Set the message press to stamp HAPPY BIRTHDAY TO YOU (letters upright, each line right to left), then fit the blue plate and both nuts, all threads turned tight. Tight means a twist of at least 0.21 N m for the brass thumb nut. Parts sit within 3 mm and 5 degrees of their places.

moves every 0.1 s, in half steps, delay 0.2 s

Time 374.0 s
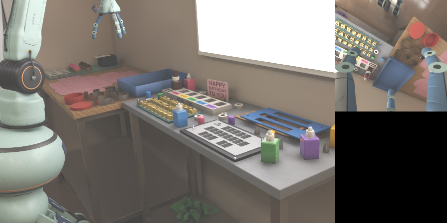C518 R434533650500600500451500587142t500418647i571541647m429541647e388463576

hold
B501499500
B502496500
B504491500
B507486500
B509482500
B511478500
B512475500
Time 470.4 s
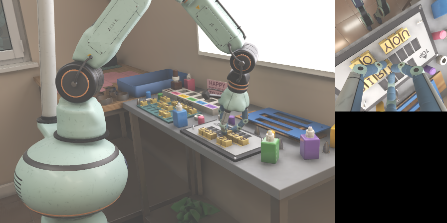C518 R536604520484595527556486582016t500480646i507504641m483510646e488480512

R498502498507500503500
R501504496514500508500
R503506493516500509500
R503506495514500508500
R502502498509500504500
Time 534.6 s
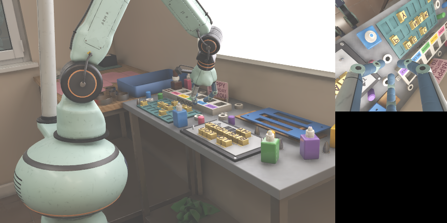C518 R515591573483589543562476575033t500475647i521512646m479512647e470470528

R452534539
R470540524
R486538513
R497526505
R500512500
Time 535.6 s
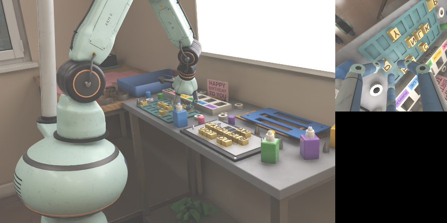C518 R502602584484589542563477574033t500475647i521512646m479512647e472472535

R498516498
R498516500
hold
hold
hold
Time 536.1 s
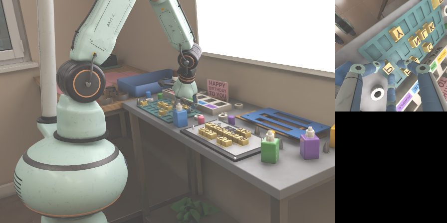C518 R502606584483590541563478574033t500475647i521512646m479513647e474474537

Rt500505500i497498501m505497500
hold
Rt500505500i496498500m505497500
Rt500501499i498499499m502498499
Rt500504498i495497498m506495497
Rt500508496i491495495m510493494
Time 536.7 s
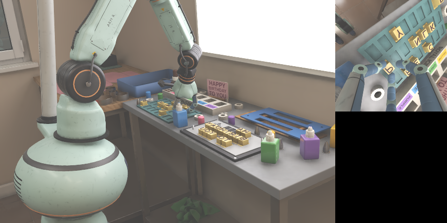C518 R502606584483590541563478574026t500479647i518510647m482512648e474474537

Rt500510496i490495495m511492494
Ri494496497
R500490500i497498499m509490495
R500472500
R506456491m508489495
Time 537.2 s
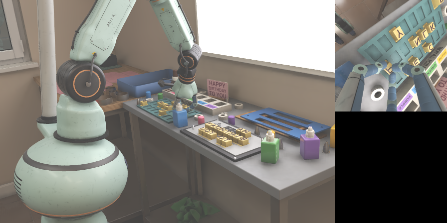C518 R502605584483590541563478574016t500481646i508504642m485512646e473474536

R518444474498500500500
R537446455
R551460436498500500500
R563478422496500501500m507488495
R566492417494500501500
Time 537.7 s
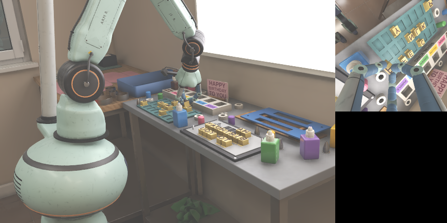C518 R509592575483590540563478575015t500481646i507504642m485512646e468468529

R566504417494500501500
R566512417
R564514417496502501500
R564514417494502501500
R564514417494500499500
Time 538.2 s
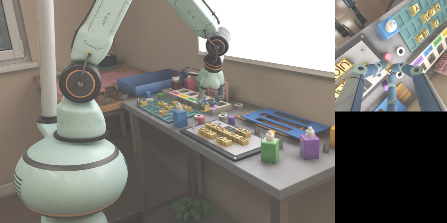C518 R526593552483591537564482575016t500480646i507504642m484512646e477473522

R565514419494500499500
R560518426m506488495
R546522441
R531526460498500498500
R515532481
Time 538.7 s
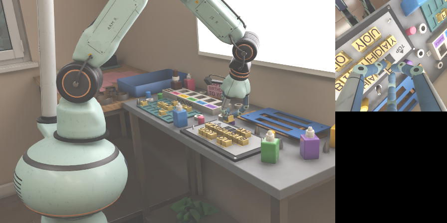C518 R542597531482592534564485575016t500480646i507504642m484511646e489480515

R505528495
hold
R500502502498500500500
hold
hold
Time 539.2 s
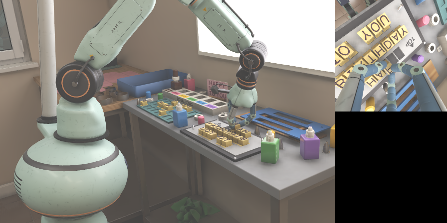C518 R544603528482593533564485576016t500480646i507504642m483511646e493484514

hold
R500504498
R499508496500498500500
R500508498
R502504502
R500502502503498493500
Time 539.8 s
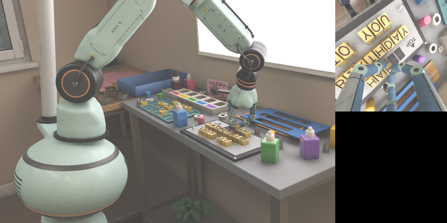C518 R544604528482593532563486576016t500480646i507504642m483511646e493484514

R496502499506498489500
R496500499504500491500
R498500500504500497500
R500502500507500503500
R501504496514500508500
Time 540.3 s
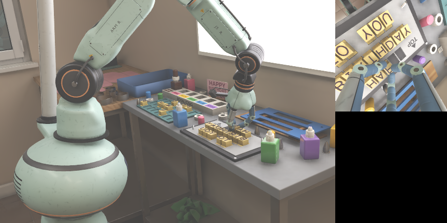C518 R544604528487593535562480576016t500480646i507504642m483511646e492483513

R503504493516500509500
R503506493514500508500
R502504498509500504500
hold
R500500500
